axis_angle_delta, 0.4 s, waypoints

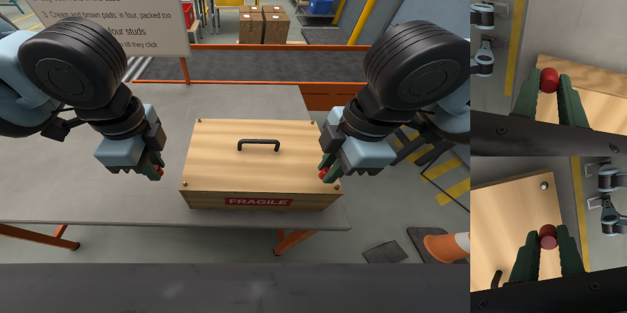R 380 -190 184, -3 0 -100, -100 1 3, 21. L 385 163 186, 0 0 -100, 100 0 0, 21. Base. Head 0 53. Camera 197 0 480, 60 0 -80, 0 -100 0

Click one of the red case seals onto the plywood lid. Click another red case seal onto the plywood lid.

right position: -0.1 0.0 0.0; gripper: 0.0
left position: -0.1 0.0 0.0; gripper: 0.0
base: 0.0 -1.7 0.0
